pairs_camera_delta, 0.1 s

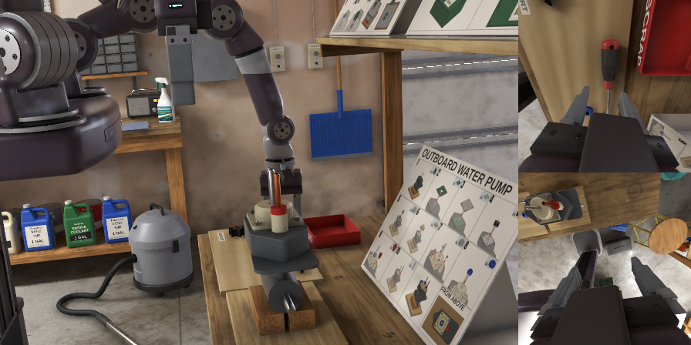R -101 -107 801, 5 97 23, 15 22 -96, 94. L 58 117 1422, 7 97 23, 100 -6 -6, 55. Base. Camera 533, -7 -97 -23

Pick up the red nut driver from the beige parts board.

R: position x=+0 y=+0 z=+0 | L: position x=+6 y=+0 z=+14 rotation rx=-0.5 ry=-10.6 rz=-2.9 | base forward=+0 left=+0 turn_left=+0.0
